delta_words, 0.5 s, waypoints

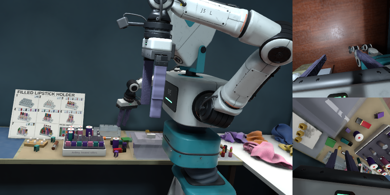R -106 485 1665, -19 96 20, -74 -1 -67, 32. L 23 149 698, 0 100 0, -17 0 99, 128. Base. Camera 1390, 2 18 98, 100 -9 0

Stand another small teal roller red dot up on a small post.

R right 69 down 27 away 37 tipnear 13 cw 15 tipright 9 L right 0 B500500500
